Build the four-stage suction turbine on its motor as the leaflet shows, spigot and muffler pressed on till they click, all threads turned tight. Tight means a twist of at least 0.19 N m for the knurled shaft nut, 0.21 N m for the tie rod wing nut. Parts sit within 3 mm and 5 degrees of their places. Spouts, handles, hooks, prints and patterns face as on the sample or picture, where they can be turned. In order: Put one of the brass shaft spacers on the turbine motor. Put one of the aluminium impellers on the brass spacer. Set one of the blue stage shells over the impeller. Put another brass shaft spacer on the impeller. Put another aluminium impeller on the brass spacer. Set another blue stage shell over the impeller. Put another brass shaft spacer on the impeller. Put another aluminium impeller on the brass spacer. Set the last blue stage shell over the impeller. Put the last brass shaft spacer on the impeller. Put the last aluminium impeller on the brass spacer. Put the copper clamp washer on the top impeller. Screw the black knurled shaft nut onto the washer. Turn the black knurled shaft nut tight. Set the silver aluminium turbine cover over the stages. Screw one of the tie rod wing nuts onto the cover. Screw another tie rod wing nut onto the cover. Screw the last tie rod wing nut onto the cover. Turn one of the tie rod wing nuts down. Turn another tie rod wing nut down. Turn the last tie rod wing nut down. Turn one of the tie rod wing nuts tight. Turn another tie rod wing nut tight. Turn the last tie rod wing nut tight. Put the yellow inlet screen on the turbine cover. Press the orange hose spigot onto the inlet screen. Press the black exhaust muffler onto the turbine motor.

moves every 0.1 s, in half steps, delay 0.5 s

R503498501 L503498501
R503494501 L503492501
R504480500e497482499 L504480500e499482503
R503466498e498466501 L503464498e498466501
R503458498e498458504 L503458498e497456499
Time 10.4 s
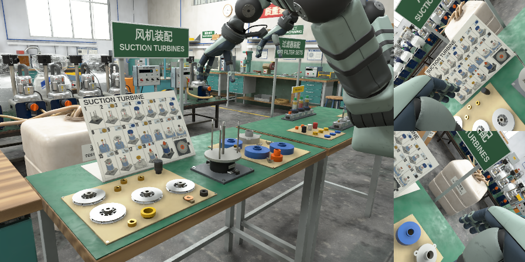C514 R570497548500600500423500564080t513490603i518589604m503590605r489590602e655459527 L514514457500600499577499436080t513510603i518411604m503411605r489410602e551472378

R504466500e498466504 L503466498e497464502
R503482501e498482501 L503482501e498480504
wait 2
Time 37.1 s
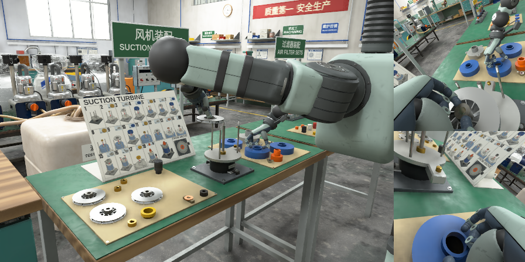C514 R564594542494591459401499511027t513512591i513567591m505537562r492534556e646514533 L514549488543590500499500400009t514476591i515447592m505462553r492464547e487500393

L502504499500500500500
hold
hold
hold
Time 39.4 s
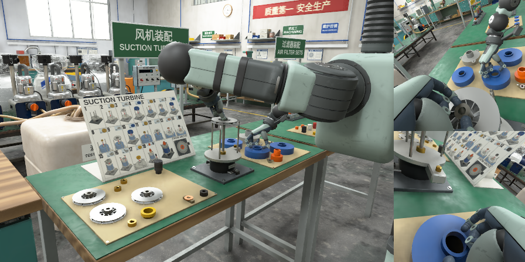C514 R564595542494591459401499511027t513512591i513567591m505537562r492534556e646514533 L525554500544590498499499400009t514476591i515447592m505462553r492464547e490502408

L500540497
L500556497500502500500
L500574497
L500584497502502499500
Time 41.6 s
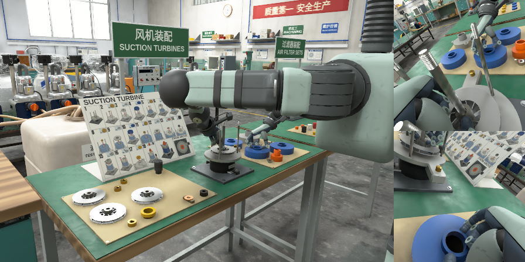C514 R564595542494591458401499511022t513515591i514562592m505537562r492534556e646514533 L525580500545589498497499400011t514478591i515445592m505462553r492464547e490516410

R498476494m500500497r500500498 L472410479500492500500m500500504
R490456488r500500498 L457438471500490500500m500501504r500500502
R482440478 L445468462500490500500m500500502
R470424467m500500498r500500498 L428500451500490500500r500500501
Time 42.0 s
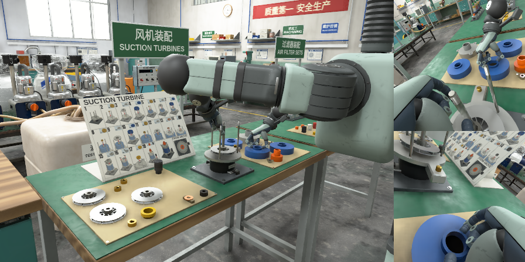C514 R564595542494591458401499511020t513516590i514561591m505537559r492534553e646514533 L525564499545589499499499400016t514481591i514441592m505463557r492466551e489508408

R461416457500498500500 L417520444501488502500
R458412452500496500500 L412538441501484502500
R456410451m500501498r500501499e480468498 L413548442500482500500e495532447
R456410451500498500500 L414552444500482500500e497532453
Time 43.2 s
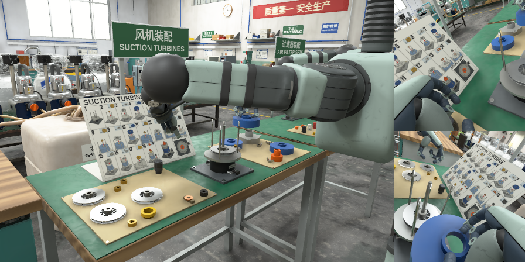C514 R546555524495591458400498509020t514516591i514561591m505538553r492535548e642497532 L483564474542590512528500404016t514481591i514440592m505463562r492466555e487508379

R503498500 L421554449500490500500
L428548454
L438542460501496502500
L459530472
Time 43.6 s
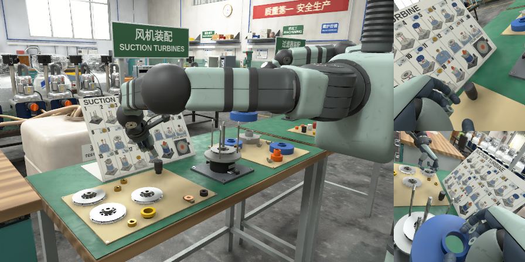C514 R544550521495591458400499508020t514516591i514561591m505538553r492536547e640494531 L466577463540590516537500407016t514481591i514440592m505463562r492466555e487512374

L475518482
L491506492
hold
hold
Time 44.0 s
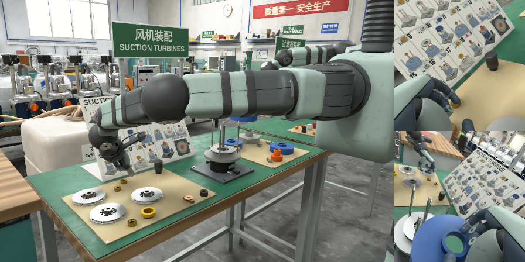C514 R544550521495591458400498508020t514516591i514561591m505538553r492536547e640494531 L450588453539590518542500409016t514481591i514440592m505463562r492466555e487516376

hold
L502498499
R500494497 L500500503
R498488494 L498504507
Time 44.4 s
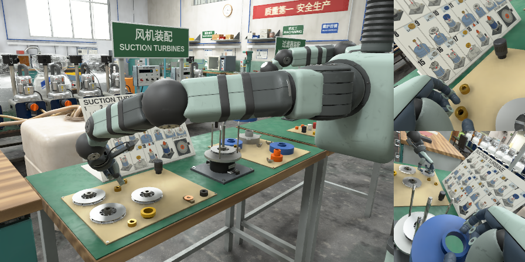C514 R544550521495591458400498508020t514516591i514561591m505538553r492536547e640494531 L444592450539590519543500410016t514481591i514440592m505463562r492466555e486519379

R486480483 L490514513
R469480466 L479524522
R452484449499498498500 L479532525
R438490435 L487536519
R437494433 L494532508
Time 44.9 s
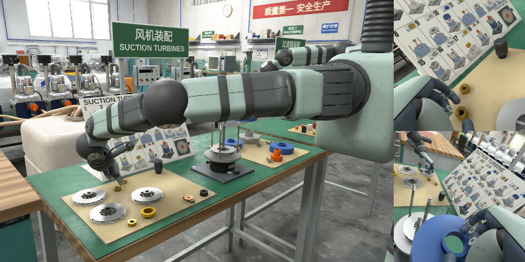C514 R543549520495591458400498508020t514516591i514561591m505538553r492536547e640494531 L444592450539590519543500410016t514481591i514440592m505463562r492466555e486519379

R445498437e434502490 L500522503
R459498451 L504512499498500501500
R473500468
R487498485
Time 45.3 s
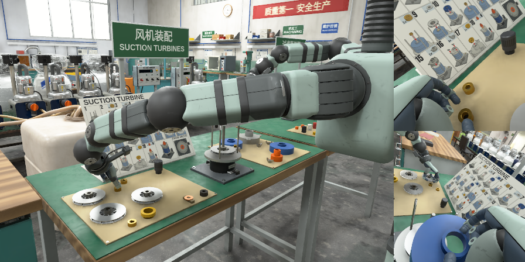C514 R536546513496590458400499507020t514516591i514561591m505538553r492536547e634491530 L440598455539590519543500410016t514481591i514440592m505463562r492466555e487523389

hold
hold
R504498499
hold
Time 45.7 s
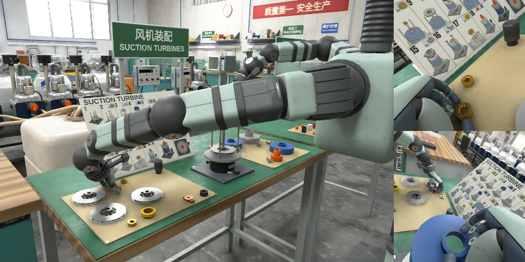C514 R524546501496590457400499507020t514516591i514561591m505538553r492536547e622490528 L439602455539590518543500410016t514481591i514440592m505463562r492466555e488528394

hold
hold
R504498502 L506496501
L507496502
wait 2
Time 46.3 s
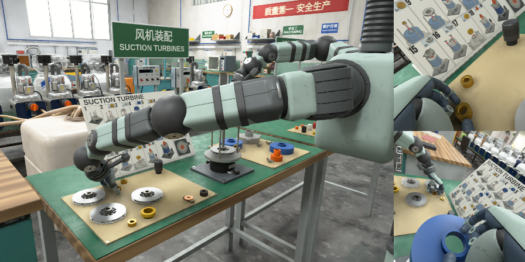C514 R523546499496590457400499507020t514516591i514561591m505538553r492536547e619490528 L439602455539590518543500410016t514481591i514441592m505463562r492466555e488528394

hold
R504500499
R504504499500498500500
R504510499
R503510500
R503508500
R503508500
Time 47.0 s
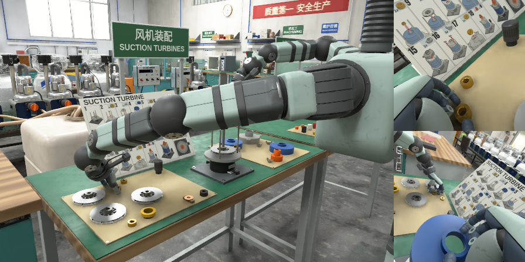C514 R523546500496590457400499507020t514516591i514561591m505538553r492536547e619490528 L440602456539590518543500410016t514481591i514441592m505463562r492466555e488528394

R504508499t502513495i502488496r500501499
R504508499
R503506500
R503504500
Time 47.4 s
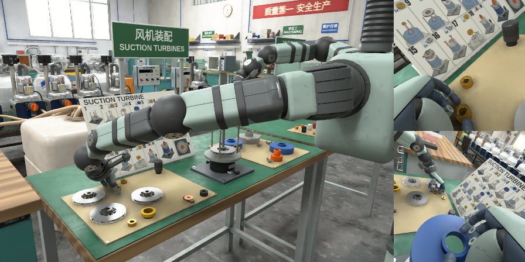C514 R523547500497590457400499507020t514516591i514561591m505538553r492536547e619491528 L440602456539590518543500410016t514481591i514441592m505463562r492466555e488528394

hold
hold
hold
R503508500
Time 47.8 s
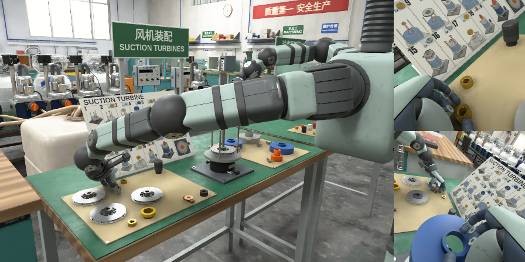C514 R523549500497590457400499507020t514517591i514561592m505538553r492536547e619492528 L440602456539590518543500410016t514481591i514441592m505463562r492466555e488528394

R503520500
R503542500
R504562499
R504582499501500502500
R504588499501500504500e488556507
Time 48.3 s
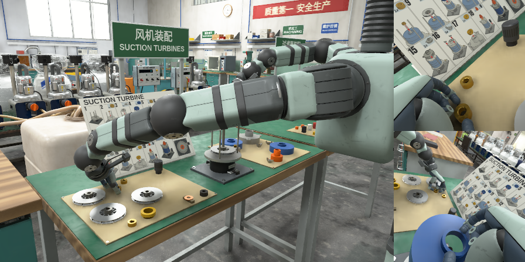C514 R523550500497590457400499507020t515517591i514561592m505538553r492536546e619492528 L440602456539590518543500410016t514481591i514441592m505463562r492466555e488528394

R504580502e489556506
R504562502503502503500
R503542500
R503526497
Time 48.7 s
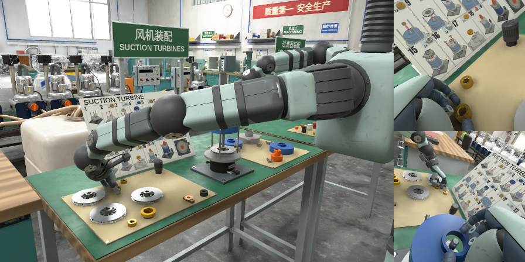C514 R523558500497590457400499507020t515517591i514561592m505538553r492536546e618496529 L440602456539590518543500410016t514481591i514441592m505463562r492466555e488528394

R504512499
hold
Rt500512496
hold
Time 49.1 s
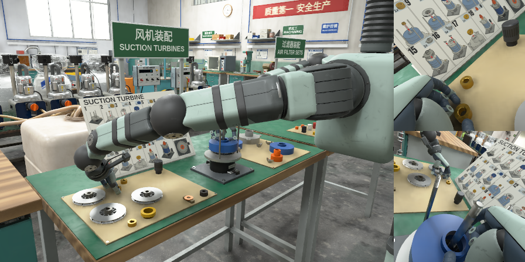C514 R523575500495591458400498507020t515517591i514561592m505538553r492536546e616506530 L440602456539590518543500410016t514481591i514441592m505463562r492466555e488528394

Rt500509497i501490497 Lt500498500i500502500
Rt500503499i500496499 Lt500495500i500505500
Rt500499500i500501500 Li500505500
Li501505500
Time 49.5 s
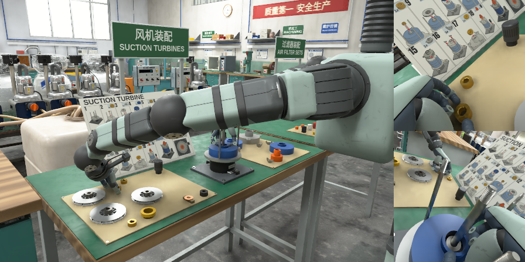C514 R524579500494591459400497507020t515517591i514561592m505538553r492536546e616508530 L440602456539590518543500410016t514481591i514441592m505463562r492466555e488528394

Rt500499500i500501500 Li500504500
R502488499t500499500i500501500 Lt500499499i501504498
R502474499t499496500i500503500 Lt500495497i501507496m500500497r500500498
R503448500t499495500i500504500 Lt501491495i502510494
R504426502t499497500m500499504r500498504 Lt501491496r500500497
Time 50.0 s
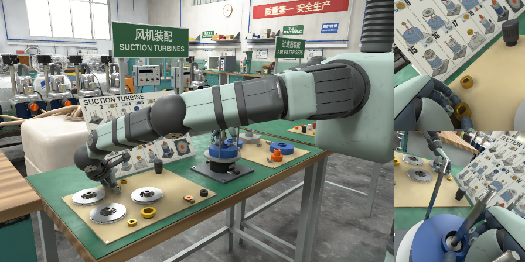C514 R524579500494591459400497507021t515516591i514562592m505538553r492536546e616508530 L440602456539590518543500410010t514477591i514444592m505463562r492466555e488528394

R504406502500502500500i499502500m500500505r500499504 Lt502489496i502511496m500500497
R506394501500506500500m500500505r500499504e516450494 Lr500500498
R506390508500508500500m500499504r500499504 L506488498i502511495m500500497r500500498
R508396519499508498500m500499504r500499504 L508476501i502511494m500500497r500500498
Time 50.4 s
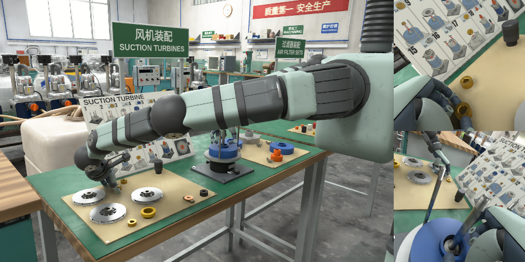C514 R523575500494591459400497507025t514514591i514565592m505538553r492536546e616506530 L440602456539590518543500410009t514477590i515447591m505463561r492466554e488528394

R513416534500508500500 L519464507t501488495r500500498
R516442547500508500500m500500503r500500503 L537456516m500500498r500500498e493474467
R521474566500508500500 L557446528500504500500t501488494m500500498r500500498e496470461
R524500579500510500500 L575442537500508500500r500499498
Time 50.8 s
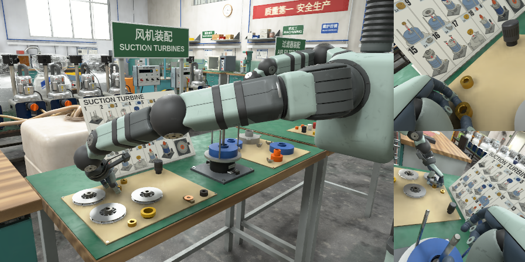C514 R524556500493591459401497510028t513512591i513567592m505538558r492535550e619496529 L440602456539590518543500410008t514476591i515447592m505463557r492466552e488528394

R527526592499512498500 L584442542500510500500
R528540596499514498500 L588442544500512500500
R528552596500514500500 L588444544500514500500
R527556592500514500500 L588444546500516500500i502512494m500499499r500499499
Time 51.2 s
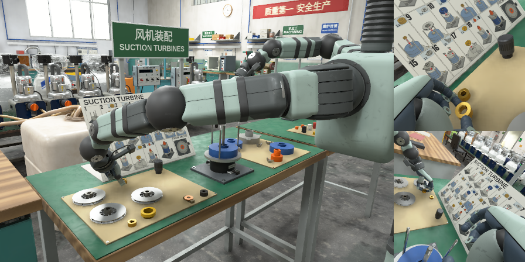C514 R526540508491591459401497516027t513512591i513567592m505537562r492534555e624488528 L444595458539590518543500410008t514476591i515447592m505463555r492466549e487523388

R527560592500514500500 L587444545500518500500
R524558589500512500500 L588444544502520499500
R526562588500512500500e491544508 L588444544502520499500e500484528
R525564586500512500500 L590446545499520498500
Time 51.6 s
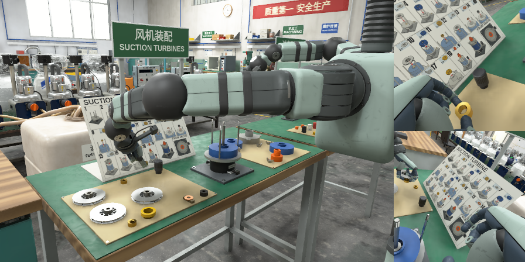C514 R531546527488591460403498524027t513512591i513567592m505537562r492534555e629491530 L461583467540591515536500407008t514476591i515447592m505463553r492465548e486516381

R524570582500510500500 L588446544499518498500
R522572573500508500500 L588446546500518500500
R518574556 L590452545500518500500
R512570539 L592458545500516500500
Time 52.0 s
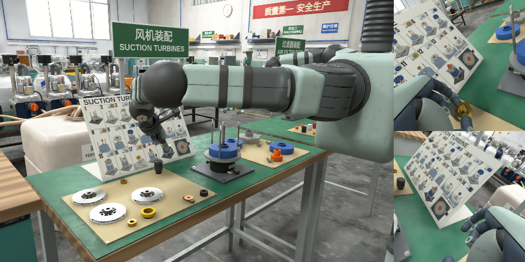C514 R536559547485591461406499533027t513512591i513567592m505537562r492534555e631497532 L479572476541590510523500403009t514476591i515447592m505462552r492464547e486511382

R505554519 L592464545500512500500e508488556
R504534505501502502500 L592472545502510499500
R502514499 L586480541502508499500
L575488534
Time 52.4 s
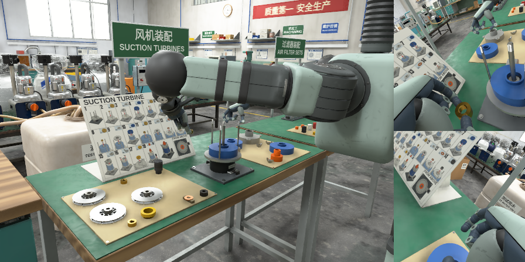C514 R540574563483590461408499539027t513512591i513567592m505537562r492534555e627507533 L497561485542590504510500401009t514476591i515447592m505462552r492464547e486506389

L555492525500502500500
L533496514
L514498504
hold
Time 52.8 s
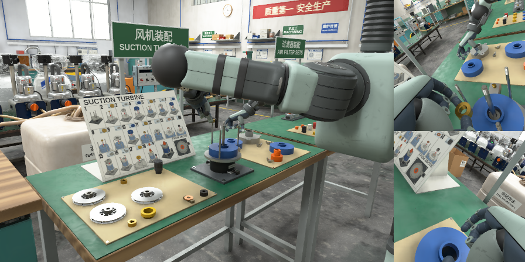C514 R541584567482590461408499540027t513512591i513567592m505537562r492534555e623514532 L516555495543590501502500400009t514476591i515447592m505462552r492464547e488503400

hold
hold
hold
hold
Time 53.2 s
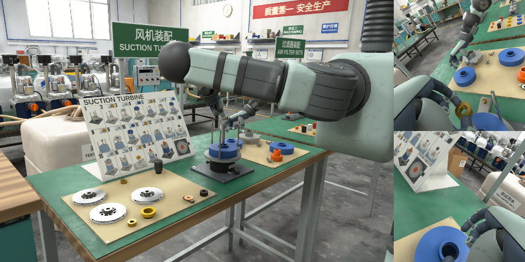C514 R541584568482590462408499540027t513512591i513567592m505537562r492534555e623515532 L526553500543590500500500400009t514476591i515447592m505462552r492464547e490501407

R502498496 L499500498
R501498494 L497500497
hold
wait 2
L499502498
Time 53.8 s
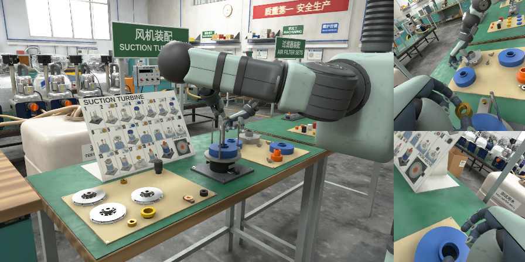C514 R541584567482591462408499540027t513512591i513567592m505537562r492534555e623515532 L526553500543590500500500400009t514476591i515447592m505462552r492464547e490501408

L497504497500500497500
L497508497
L499510496
L500510497
L500508497
L502506499
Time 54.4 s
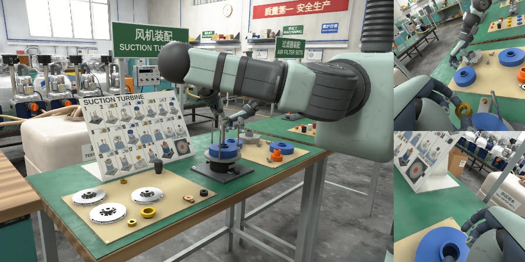C514 R541584567482591462408499540027t513512591i513567592m505537562r492534555e623515532 L525554500543590500500500400009t514476591i515447592m505462552r492464547e490501407

hold
hold
hold
L500510497
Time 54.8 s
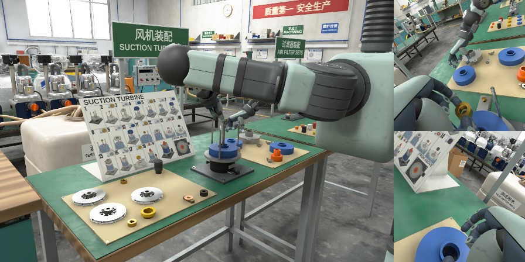C514 R541584567482591462408499540027t513512591i513567592m505537562r492534555e623515532 L525556500544590500500500400009t514476591i515447592m505462552r492464547e490503407

L500526497
L500550497e497538505
L503568497e501548510
L503574497e499544508
L503570497
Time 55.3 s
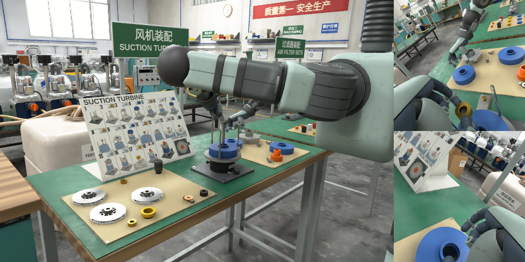C514 R541584567482591462408499540027t513512591i513567592m505537562r492534555e623515532 L525557500544590500500500400009t514476591i515447592m505462552r492464547e490503407

L503550497
L503532497
L503514497
hold
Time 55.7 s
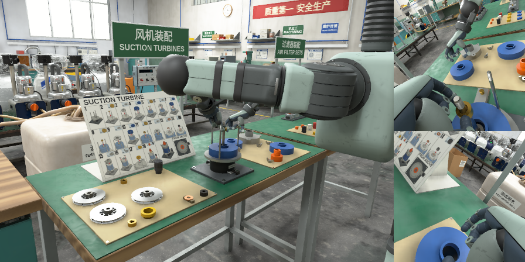C514 R541584567482591462408499540027t513512591i513567592m505537562r492534555e623515532 L525566500544590500500500400008t514476590i515447592m505462552r492464547e489509408

L503502497
hold
L502498499
hold
